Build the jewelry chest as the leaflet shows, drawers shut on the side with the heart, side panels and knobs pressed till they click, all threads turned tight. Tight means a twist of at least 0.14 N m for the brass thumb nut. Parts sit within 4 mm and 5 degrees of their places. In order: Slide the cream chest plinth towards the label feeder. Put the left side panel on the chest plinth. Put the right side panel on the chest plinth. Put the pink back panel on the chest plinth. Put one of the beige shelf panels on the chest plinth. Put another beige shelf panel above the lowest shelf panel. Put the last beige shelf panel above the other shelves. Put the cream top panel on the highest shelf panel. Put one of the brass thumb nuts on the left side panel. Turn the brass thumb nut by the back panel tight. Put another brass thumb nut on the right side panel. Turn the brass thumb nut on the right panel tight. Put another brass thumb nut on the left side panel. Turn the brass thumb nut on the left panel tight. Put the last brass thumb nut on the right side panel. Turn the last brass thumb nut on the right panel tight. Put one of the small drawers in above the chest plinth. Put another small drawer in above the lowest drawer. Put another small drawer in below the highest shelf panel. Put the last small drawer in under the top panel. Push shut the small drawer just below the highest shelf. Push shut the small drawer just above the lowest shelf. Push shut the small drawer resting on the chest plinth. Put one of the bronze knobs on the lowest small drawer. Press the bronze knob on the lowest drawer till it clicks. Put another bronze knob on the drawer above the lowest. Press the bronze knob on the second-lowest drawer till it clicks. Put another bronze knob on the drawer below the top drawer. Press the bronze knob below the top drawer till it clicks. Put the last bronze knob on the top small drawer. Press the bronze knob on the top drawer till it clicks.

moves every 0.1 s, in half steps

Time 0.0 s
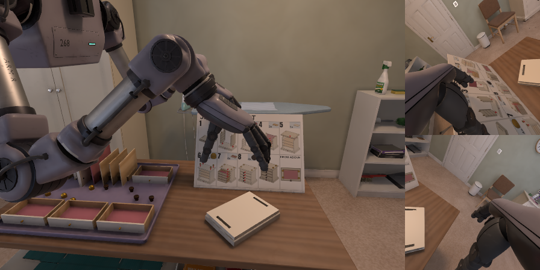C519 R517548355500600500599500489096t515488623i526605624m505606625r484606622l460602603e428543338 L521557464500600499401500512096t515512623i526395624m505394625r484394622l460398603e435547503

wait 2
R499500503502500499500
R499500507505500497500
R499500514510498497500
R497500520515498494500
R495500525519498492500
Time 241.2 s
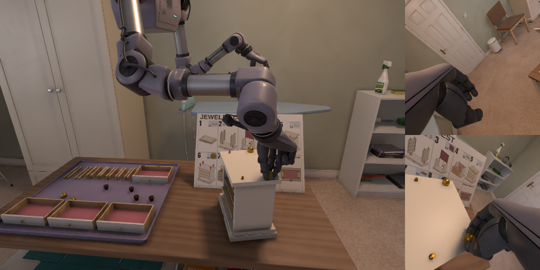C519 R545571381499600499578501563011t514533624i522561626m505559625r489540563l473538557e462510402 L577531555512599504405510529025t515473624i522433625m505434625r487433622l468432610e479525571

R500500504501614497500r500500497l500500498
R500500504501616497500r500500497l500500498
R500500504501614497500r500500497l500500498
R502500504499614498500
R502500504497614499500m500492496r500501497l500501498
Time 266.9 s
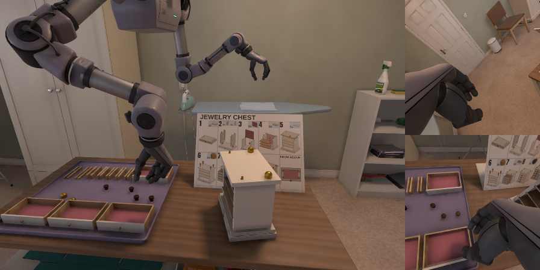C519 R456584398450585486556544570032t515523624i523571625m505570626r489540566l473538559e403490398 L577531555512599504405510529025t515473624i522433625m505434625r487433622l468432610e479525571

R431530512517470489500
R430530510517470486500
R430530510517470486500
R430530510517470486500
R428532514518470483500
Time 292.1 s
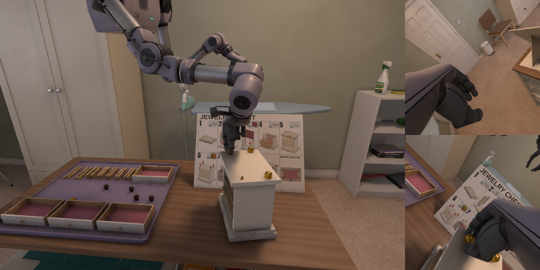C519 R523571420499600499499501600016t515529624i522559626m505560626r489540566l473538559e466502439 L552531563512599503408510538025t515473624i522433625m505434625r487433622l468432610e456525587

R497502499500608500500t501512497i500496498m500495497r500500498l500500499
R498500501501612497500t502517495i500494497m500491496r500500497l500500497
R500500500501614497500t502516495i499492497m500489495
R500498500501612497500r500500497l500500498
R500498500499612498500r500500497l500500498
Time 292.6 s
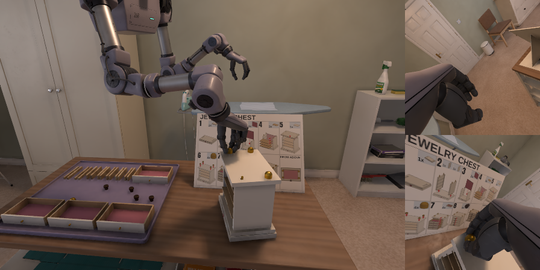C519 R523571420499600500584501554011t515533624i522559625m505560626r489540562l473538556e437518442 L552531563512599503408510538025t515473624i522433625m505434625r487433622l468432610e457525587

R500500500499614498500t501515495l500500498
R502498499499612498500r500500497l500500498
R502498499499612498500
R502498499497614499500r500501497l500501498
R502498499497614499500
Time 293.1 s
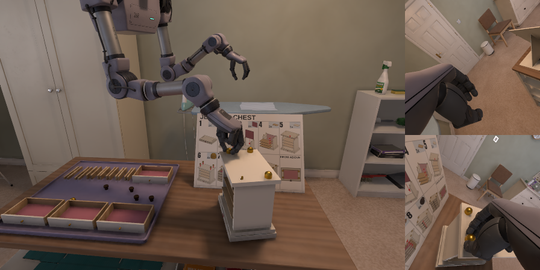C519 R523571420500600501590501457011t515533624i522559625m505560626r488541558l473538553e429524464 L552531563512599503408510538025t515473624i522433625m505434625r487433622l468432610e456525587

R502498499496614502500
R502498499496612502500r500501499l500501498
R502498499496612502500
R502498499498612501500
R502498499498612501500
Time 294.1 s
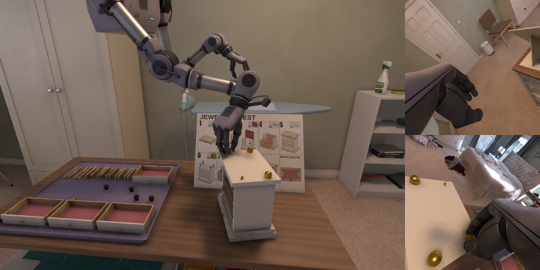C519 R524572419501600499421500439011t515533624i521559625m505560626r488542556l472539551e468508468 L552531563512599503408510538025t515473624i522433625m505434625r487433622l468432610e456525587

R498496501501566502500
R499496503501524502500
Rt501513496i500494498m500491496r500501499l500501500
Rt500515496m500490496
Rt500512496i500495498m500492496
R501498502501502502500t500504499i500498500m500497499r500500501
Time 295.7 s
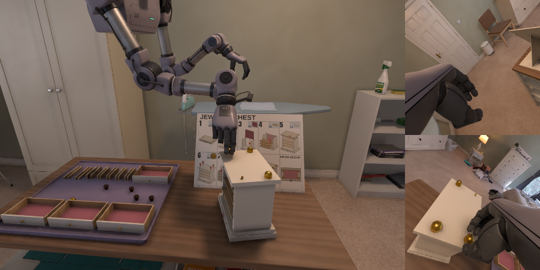C519 R524571420499600500500500400025t515527624i522567626m505567625r489540563l473538556e448519476 L552531563512599503408510538025t515473624i522433625m505434625r487433622l468432610e457525587

R498500501499384498500r500500503l500500503
R499500498499384498500l500500502
R500500500499386498500
R499498498501386497500
R500498500502386499500
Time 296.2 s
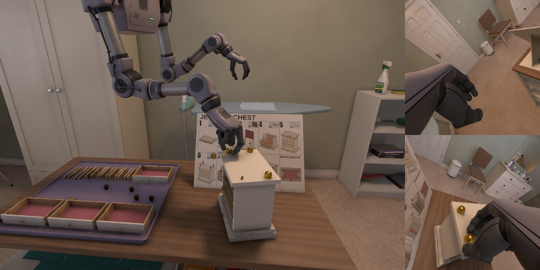C519 R523571420499600500586501449025t515527624i522567626m505567625r489540566l473538559e430524469 L552531563512599503408510538025t515473624i522433625m505434625r487433622l468432610e456525587

R500498500502386499500
R502496499502384499500
R499498498502384499500
R501498497504386498500
R501498497504384498500
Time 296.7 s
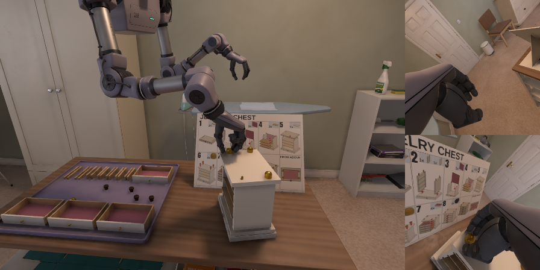C519 R523571420499600499588502547025t515527624i522567626m505567625r489540566l473537559e433520445 L552531563512599503408510538025t515473624i522433625m505434625r487433622l468432610e456525587

R500496496504384500500
R501498497503384501500
R502498499503384501500
R502498499501384502500
R502496499501394502500
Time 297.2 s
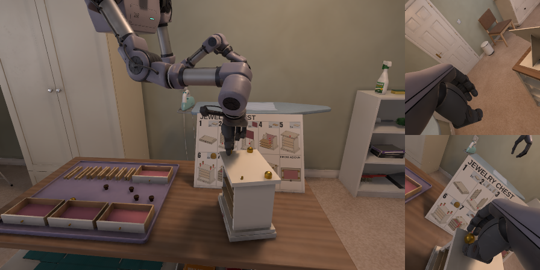C519 R523571419500600499503501600025t515527624i522567626m505567625r489540566l473537559e461505438 L552531563512599503408510538025t515473624i522433625m505434625r487433622l468432610e456525587

R501496502501432502500
R499496503501472502500
hold
hold
hold
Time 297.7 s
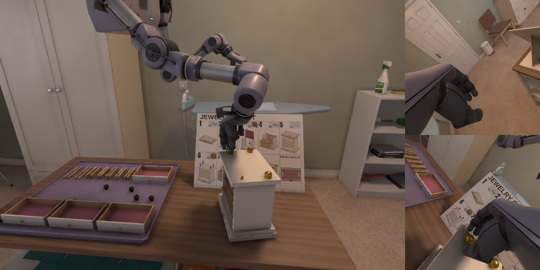C519 R523571420500600500473500596025t515527624i522567626m505567625r489540566l473537559e471498439 L552531563512599503408510538025t515473624i522433625m505434625r487433622l468432610e456525587

hold
R500502500500502500500t500503500i500496500m500497500
R500504500t500504500i499494500m500496500
R497504499500504500500t500504500m500496500
R499502498500504500500t500503500i499494499m500496500
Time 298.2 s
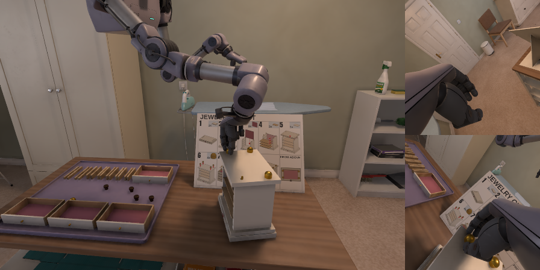C519 R523571420500600500476500597017t515531624i522561626m505563625r489540566l473537559e471498439 L552531563512599503408510538025t515473624i522433625m505434625r487433622l468432610e456525587

R500502500500504500500t500503500i499494499m500496500
R501500502500512500500t500504500i500495500m500496500
R500500500500548500500t500502499i500499499m500499499
R500500500500586500500t501509497i500497498m500497498r500500498l500500498
R498502501500606500500t502515495i499493497m500494497r500500497
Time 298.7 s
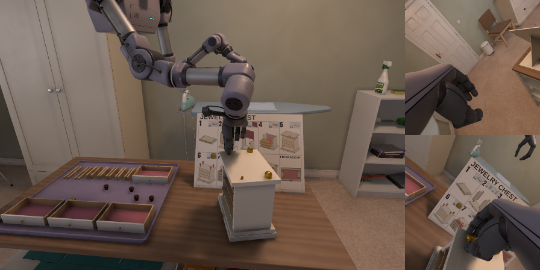C519 R523571420499600499519501598013t515533624i522559625m505561625r489540565l473538558e460506438 L552531563512599503408510538025t515473624i522433625m505434625r487433622l468432610e456525587

R501500502499612498500t502515495i499491497m500493497r500500497l500500497
R501500502501612497500r500500497
R501500502501614497500m500493497r500500497l500500498
R501498502501612497500r500500497l500500498
R503498501499612498500r500500497l500500498
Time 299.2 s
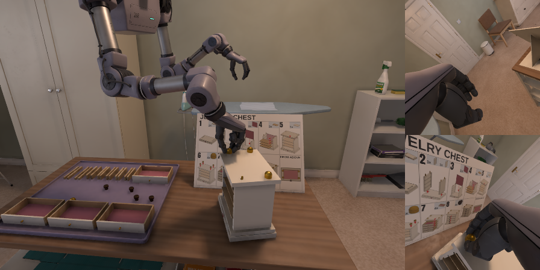C519 R523571420499600500593501536011t515534623i522559625m505561625r489540560l473538555e432520445 L552531563512599503408510538025t515473624i522433625m505434625r487433622l468432610e457525587

R503500501499612498500
R502500499497612499500r500501497l500501498
R502498499497614499500
R502498499497610499500
R501498497496612502500i499491497r500501499l500501498
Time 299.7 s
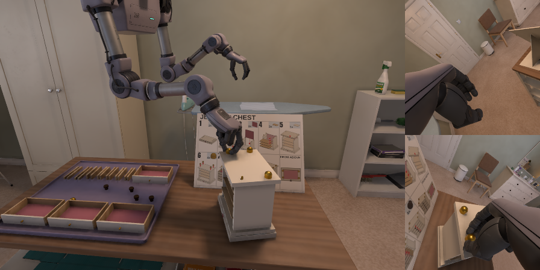C519 R523572420500600502580501440011t515534623i522559625m505561624r488541557l473538553e430524468 L552531563512599503408510538025t515473624i522433625m505434625r487433622l468432610e456525587

R501498497496614502500
R504498498496612502500
R504498498496610502500
R501498497498610501500
R501498497498614501500
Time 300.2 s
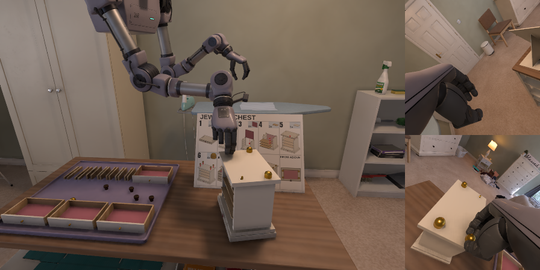C519 R523572420501600501501501400011t515534624i521559625m505561624r488542556l472539551e447519476 L552531563512599503408510538025t515473624i522433625m505434625r487433622l468432610e456525587

R501498497499612503500
R500498500499610503500
R500498500499612503500
R499498498501604502500
R498496501502566504500
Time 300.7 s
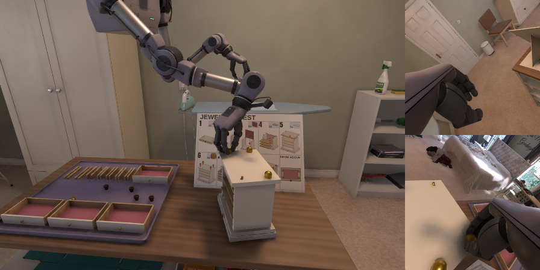C519 R523572419501600499413500451011t514534623i521559625m505561624r488542556l472539551e472504465 L552531563512599503408510538025t515473624i522433625m505434625r487433622l468432610e456525587

hold
Rt503512496i499492497m500495498r500501500l500501500
Rt502513496m500494498
R500498500502500499500t501511497i499493498m500495499
R500498500502502499500t500504499i500498499m500498499
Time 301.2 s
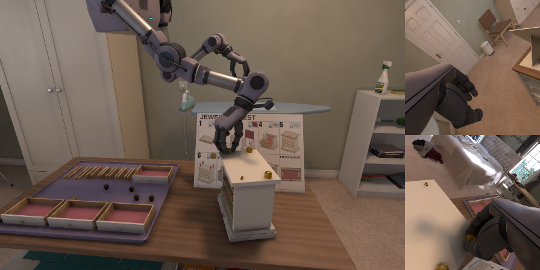C519 R523571419500600500410500456012t515533624i521559625m505560625r488543556l472540551e475501463 L552531563512599503408510538025t515473624i522433625m505434625r487433622l468432610e456525587

Rt499500500i500501500m500500499r500499500l500499500
R499498503500504500500t500500499m500501500
R498496501500498500500t500499500i500501500m500501500
R498496501500462500500i500501500m500501500
R499500503500422500500t500498500i500503500m500504500
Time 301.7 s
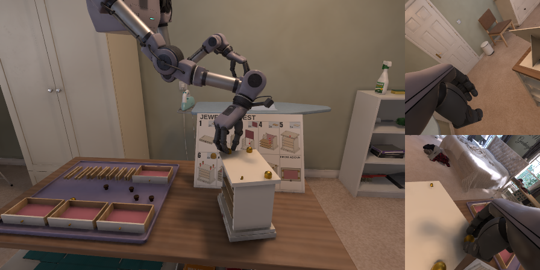C519 R523570419500600500414500448016t515531624i522561625m505562625r488542556l472539551e473504464 L552531563512599503408510538025t515473624i522433625m505434625r487433622l468432610e456525587

R497504504500402500500t500497500
R498500501500402500500t500498500i500503500r500500501l500500501
R500500500498398501500t500498500i500503500r500499503l500499503
R498500501497400499500i500503500m500501500r500499505l500499505
R498500501499398498500r500499505l500499505
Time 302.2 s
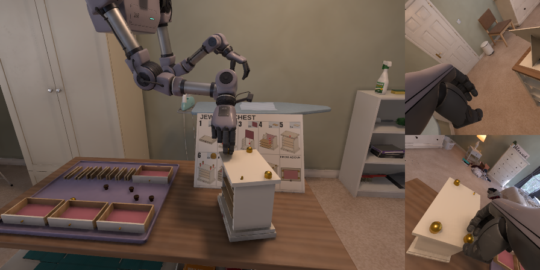C519 R523571420500600500495500400023t515528624i522566625m505566625r489541560l473538555e451518475 L552531563512599503408510538025t515473624i522433625m505434625r487433622l468432610e457525587

R498500501499400498500t500499500r500499506l500499505
R500500500499398498500
R498500501499398498500t500499501r500500503
R499500498499400498500l500500501
R499500498499404498500r500500501
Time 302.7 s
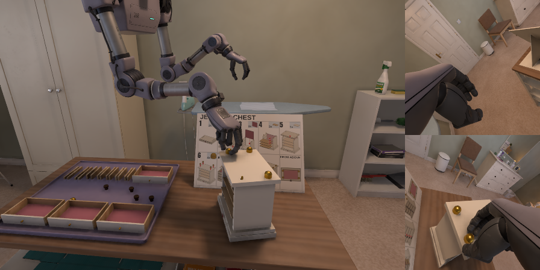C519 R523571420499600500576500435025t515527625i522567625m505566625r489540565l473537559e433524473 L552531563512599503408510538025t515473624i522433625m505434625r487433622l468432610e456525587

R500498500499440498500
R500498500501476497500
R501500502
hold
Rt500503500i500498500m500499500
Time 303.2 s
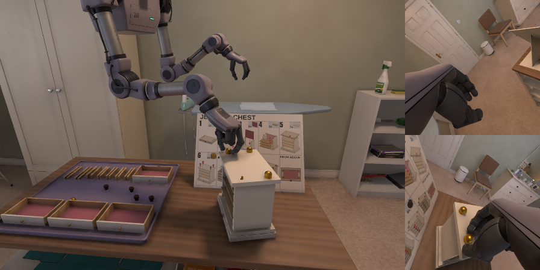C519 R523571420500600500587500450025t515527625i522567625m505566625r489540566l473537559e429525468 L552531563512599503408510538025t515473624i522433625m505434625r487433622l468432610e456525587

R500504500501502502500t500506500i500495500m500496500
R500506500t500506500
R500504500500504500500t500506500i499495500m500496500
Rt500501500i499494500m500496501
R500502500500504500500i500499499m500496500
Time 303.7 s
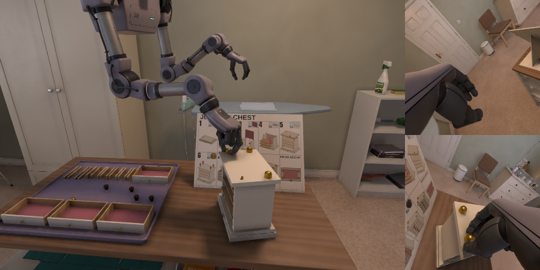C519 R523571420500600500585500448015t515532625i522561626m505561626r489540566l473537559e430525469 L552531563512599503408510538025t515473624i522433625m505434625r487433622l468432610e456525587

R500502500500512500500i500500499m500495500
R500502500500550500500t501504499i500497499m500499499
R500502500500590500500t501510497i499493499m500497498r500500499l500500499
R504502503500610500500t502516495i499490498m500494497r500500497l500500497
R503502501498614501500t503520493i499489496m500491496
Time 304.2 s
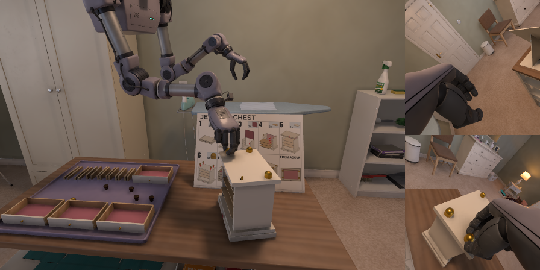C519 R523572420500600501537501407012t513533624i522560626m505559625r489540564l473537557e437523476 L552531563512599503408510538025t515473624i522433625m505434625r487433622l468432610e456525587

R502502499498614501500i499490497r500500497l500500497
R502502499498618501500r500500497l500500498
R502500499499618503500t505519494l500500498
R499500498499614503500t506519494r500500497l500500498
R499502498501616502500
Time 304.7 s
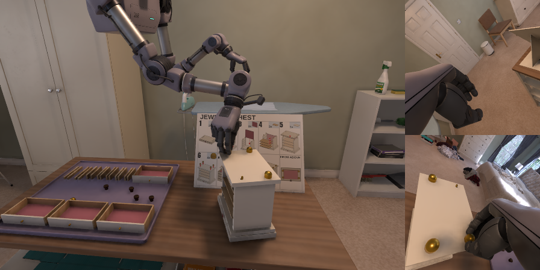C519 R523572420501600500447500415011t512533624i521559626m505559625r489540560l473537554e461513471 L552531563512599503408510538025t515473624i522433625m505434625r487433622l468432610e456525587

R499500498501608502500r500501497l500501498
R497500499499570503500
hold
Rt506519494r500501499l500501499
hold
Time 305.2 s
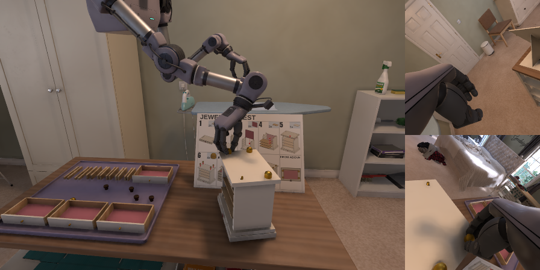C519 R523572420500600499412500452011t513533624i522559626m505559625r488541557l473539552e474503464 L552531563512599503408510538025t515473624i522433625m505434625r487433622l468432610e456525587

R499500498500502500500t505515496i499493498m500494498
Rt501505499i500498499m500498499
R499500498500504500500t499500500i500501500m500501500r500499501l500499501
R499498498t500499500
R500496500501496502500i500501500m500501500
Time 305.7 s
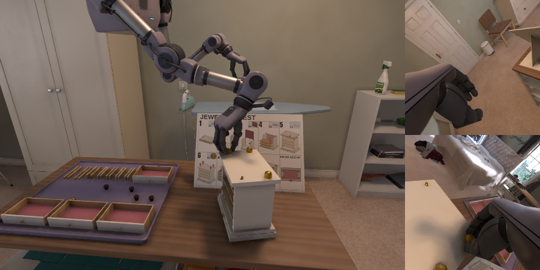C519 R523571419500600500411500454015t512530625i522561626m505561626r488541557l473538553e474502463 L552531563512599503408510538025t515473624i522433625m505434625r487433622l468432610e456525587

R500498500500458500500t501500500i500501500
R501498502502416499500t500498500i500503500m500503500
R497502504500394500500t501495499i501507499m500506499r500500502l500500502
R499500503500390500500t501495499r500499505l500499504
R498500501500386500500t501498500i500503500m500503500r500499506l500499505
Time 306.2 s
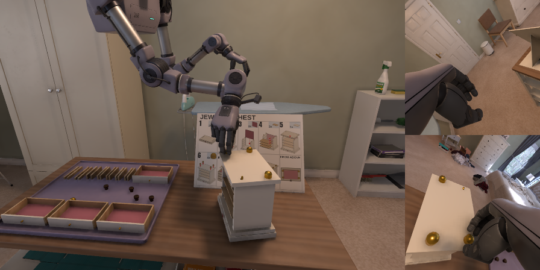C519 R523571420500600501461501408025t514527624i522566625m505566625r489540560l473538555e458515473 L552531563512599503408510538025t515473624i522433625m505434625r487433622l468432610e457525587

R499500503499386498500t501500500r500500505l500500504
R499500503499388498500r500500503l500500503
R500500500499390498500r500500502
R499500498499390498500
R498498501501388497500r500500501
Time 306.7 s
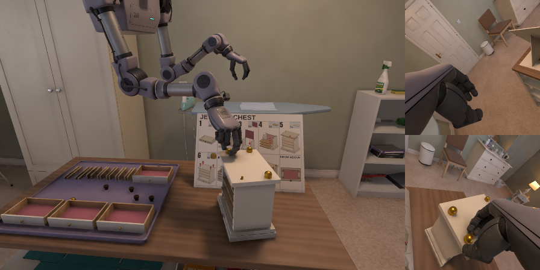C519 R523571420498600500565501424025t515527624i522567626m505567625r489540565l473537559e436523475 L552531563512599503408510538025t515473624i522433625m505434625r487433622l468432610e457525587

R498498501501386497500
R500498500501386497500
R500498500501388497500
R500496500504396498500
R502496499504432498500
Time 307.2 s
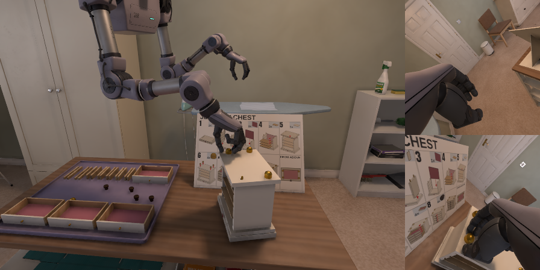C519 R522571420499600499600501504025t515527624i522567626m505567625r489540566l473537559e427523455 L552531563512599503408510538025t515473624i522433625m505434625r487433622l468432610e456525587

hold
R500502504502496499500
hold
hold
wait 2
R500502500t500503500i500496500m500497500
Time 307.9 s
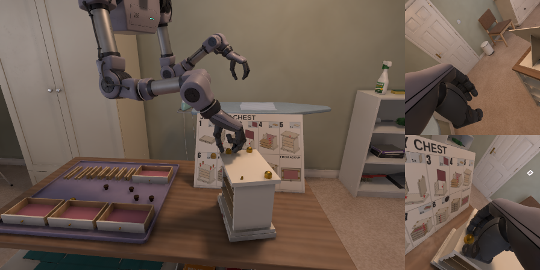C519 R523571420500600499599500515025t515527624i522567626m505567625r489540566l473537559e428523452 L552531563512599503408510538025t515473624i522433625m505434625r487433622l468432610e456525587

R500504500500502500500t500505500i499494500m500495500
R500504500500504500500i499494500m500495500
R500502500500504500500t500504500i499494500m500495500
R500502500500504500500t500504500i500499500m500495500
R500502500500512500500t500499500m500495500
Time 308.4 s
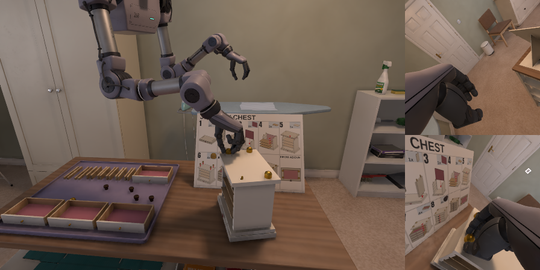C519 R523571420500600500599500512014t515531625i522561626m505560626r489540566l473537559e428523452 L552531563512599503408510538025t515473624i522433625m505434625r487433622l468432610e456525587

R500502500500550500500t501505499i500495499m500498499
R500502500500582500500t502515495i499489497m500494496r500500498l500501498
R499500503500564500500t503525491i499485495m500490495r500500497l500500497
Rt504527489i499485494m500487493r500500497
Rr500500497l500500498
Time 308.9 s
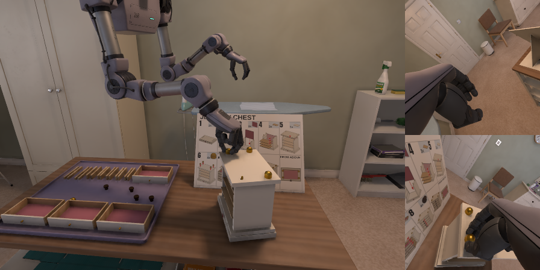C519 R523572420500600500596500471011t513533624i521558626m505559625r489540563l473537557e428525463 L552531563512599503408510538025t515473624i522433625m505434625r487433622l468432610e456525587

R500500500r500500497l500500498
R500500500500510500500m500487494r500500497l500500498
R499500498500548500500r500500497l500500498
R499500498498580501500
R500500500498562501500r500501498l500501498
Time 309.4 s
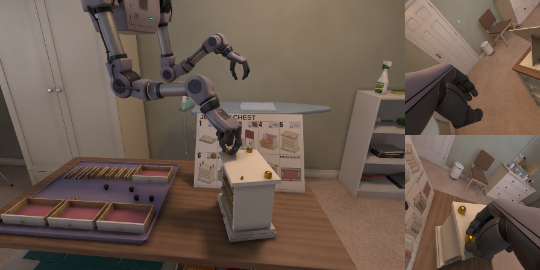C519 R523572420500600500578500438010t512534624i521558625m505559625r489540559l473538554e430524470 L552531563512599503408510538025t515473624i522433625m505434625r487433622l468432610e456525587

R500500500498528501500
hold
Rt507525490r500501498l500501499
R499500498500504500500
R499500498500530500500
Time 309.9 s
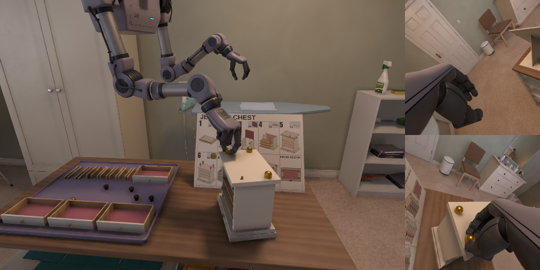C519 R523572420500600500574500433010t513533624i521558625m505559625r488542556l472539552e432524472 L552531563512599503408510538025t515473624i522433625m505434625r487433622l468432610e456525587

R499500498500554500500t508526490r500501499l500501499
R500500500500542500500
hold
R499500498499504503500
hold
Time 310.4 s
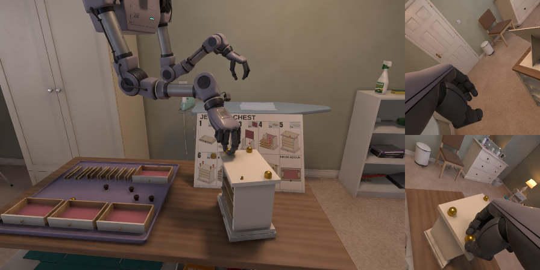C519 R523572420500600499554500416010t513533624i521558625m505559625r488543555l472540551e436523475 L552531563512599503408510538025t515473624i522433625m505434625r487433622l468432610e456525587

hold
R499500498500532500500
R499500498500558500500
R499500498500544500500
Rt510527489i499487495
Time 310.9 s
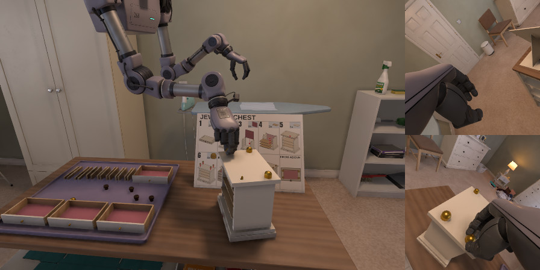C519 R523572420500600500529500404010t511533624i521557625m505559625r488543555l472540551e441522477 L552531563512599503408510538025t515473624i522433625m505434625r487433622l468432610e456525587

R497500499500504500500
hold
hold
R497500499501532502500
R497500499501558502500
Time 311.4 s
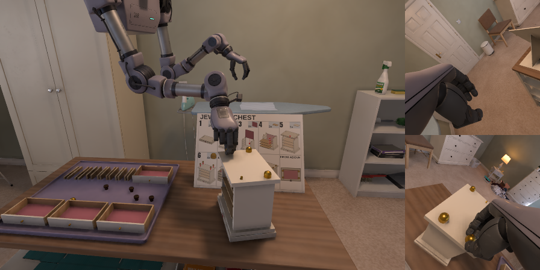C519 R523572420500600500515500401010t512533624i521557625m505560625r488543555l472540551e443521477 L552531563512599503408510538025t515473624i522433625m505434625r487433622l468432610e456525587

R499500498500544500500
R497500499t511527489i499488496m500486493
hold
hold
R497500499500524500500
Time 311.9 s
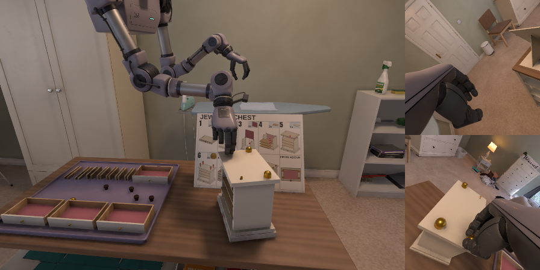C519 R523572420500600500500500400006t521537623i521555625m505559625r488543555l472540551e447519476 L552531563512599503408510538025t515473624i522433625m505434625r487433622l468432610e456525587

R496500500500544500500t503523490m500485492
R498500501501534502500t499520491
Rt494514494i499489495m500487494
R496502505501502502500i499488495
Ri499487495
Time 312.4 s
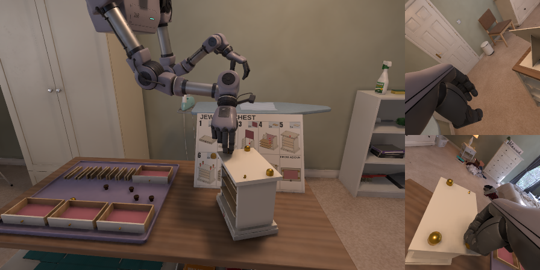C519 R523571419500600499480499402000t523546620i521554625m505556624r488543555l472540551e452517475 L552531563512599503408510538025t515473624i522433625m505434625r487433622l468432610e456525587

Rt496514494m500489495
hold
Rt496515493i499486494m500488495
R497502506
R497496506
R497490504m500488494
